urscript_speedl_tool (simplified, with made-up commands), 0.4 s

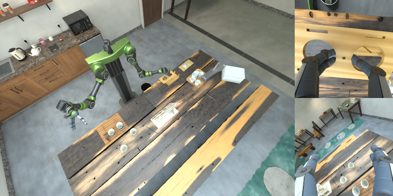R -659 1024 275, 36 51 -78, -91 37 -18, 126, tips 0 -75 146, 12 74 147, -12 74 147. L 230 1683 1261, 6 100 0, 79 -5 61, 33, tips 0 25 145, 12 -26 146, -12 -26 146. Base. Camera 1850, -6 89 46, 100 6 0

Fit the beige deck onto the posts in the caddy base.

right: speedl(in_tool([0.000, -0.001, 0.000, 0.00, 0.00, 0.00]), a=5)
right: rq_move(0)
right: set_thumb([0.000, 0.000, 0.000])
right: set_index([0.000, 0.000, 0.000])
right: set_middle([0.000, 0.000, 0.000])
left: speedl(in_tool([0.000, 0.000, 0.000, 0.00, 0.00, 0.00]), a=5)
left: rq_move(217)
left: set_thumb([0.000, 0.003, 0.003])
left: set_index([0.000, 0.000, 0.000])
left: set_middle([0.000, 0.000, 0.000])
set_base([0.000, 0.120, -0.003])
